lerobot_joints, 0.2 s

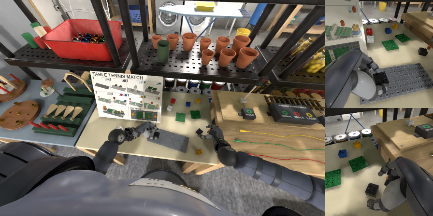R joints 30 55 -83 121 -16 -62 140, 433 -160 825, 33 50 -80, 84 -55 0, 40, tips 15 9 125, 15 85 126, 6 43 74, -10 40 66, -21 39 59. L joints -25 13 -4 121 45 -51 12, 357 104 826, -2 -67 -74, -100 3 0, 14, tips 15 -26 124, 15 -66 125, 6 -44 66, -9 -41 59, -21 -40 53. Torso joints 756. Camera 120 15 1456, 55 12 -83, 22 -98 0
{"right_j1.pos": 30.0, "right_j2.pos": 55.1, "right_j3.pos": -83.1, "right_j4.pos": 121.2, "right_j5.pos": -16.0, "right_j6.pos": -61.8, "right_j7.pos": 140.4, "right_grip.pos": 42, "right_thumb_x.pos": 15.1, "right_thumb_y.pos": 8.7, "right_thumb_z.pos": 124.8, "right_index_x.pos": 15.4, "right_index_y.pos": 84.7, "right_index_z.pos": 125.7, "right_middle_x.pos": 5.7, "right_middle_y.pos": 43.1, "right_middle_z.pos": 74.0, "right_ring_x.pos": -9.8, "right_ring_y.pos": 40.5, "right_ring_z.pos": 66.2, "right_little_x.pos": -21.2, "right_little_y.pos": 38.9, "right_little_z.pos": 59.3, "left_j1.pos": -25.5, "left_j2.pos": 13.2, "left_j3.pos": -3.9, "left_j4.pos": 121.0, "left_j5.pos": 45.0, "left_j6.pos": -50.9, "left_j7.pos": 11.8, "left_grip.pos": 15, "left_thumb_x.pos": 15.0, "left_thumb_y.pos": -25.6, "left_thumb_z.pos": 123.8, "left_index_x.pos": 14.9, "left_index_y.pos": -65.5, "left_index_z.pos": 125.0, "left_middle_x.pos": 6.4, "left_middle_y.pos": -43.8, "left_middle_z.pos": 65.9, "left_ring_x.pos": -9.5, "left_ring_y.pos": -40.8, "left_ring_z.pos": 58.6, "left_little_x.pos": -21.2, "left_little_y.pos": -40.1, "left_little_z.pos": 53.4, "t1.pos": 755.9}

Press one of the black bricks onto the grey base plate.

{"right_j1.pos": 30.0, "right_j2.pos": 55.1, "right_j3.pos": -83.1, "right_j4.pos": 121.2, "right_j5.pos": -16.0, "right_j6.pos": -61.8, "right_j7.pos": 140.4, "right_grip.pos": 42, "right_thumb_x.pos": 15.1, "right_thumb_y.pos": 8.4, "right_thumb_z.pos": 124.8, "right_index_x.pos": 15.4, "right_index_y.pos": 84.9, "right_index_z.pos": 125.7, "right_middle_x.pos": 5.7, "right_middle_y.pos": 43.1, "right_middle_z.pos": 74.3, "right_ring_x.pos": -9.9, "right_ring_y.pos": 40.5, "right_ring_z.pos": 66.4, "right_little_x.pos": -20.9, "right_little_y.pos": 38.9, "right_little_z.pos": 59.4, "left_j1.pos": -21.1, "left_j2.pos": 12.3, "left_j3.pos": -7.7, "left_j4.pos": 115.6, "left_j5.pos": 44.6, "left_j6.pos": -50.3, "left_j7.pos": 9.9, "left_grip.pos": 0, "left_thumb_x.pos": 18.2, "left_thumb_y.pos": -57.8, "left_thumb_z.pos": 111.8, "left_index_x.pos": 20.7, "left_index_y.pos": -34.4, "left_index_z.pos": 110.9, "left_middle_x.pos": 6.4, "left_middle_y.pos": -43.7, "left_middle_z.pos": 64.4, "left_ring_x.pos": -9.5, "left_ring_y.pos": -41.6, "left_ring_z.pos": 56.9, "left_little_x.pos": -21.0, "left_little_y.pos": -40.8, "left_little_z.pos": 52.4, "t1.pos": 755.9}
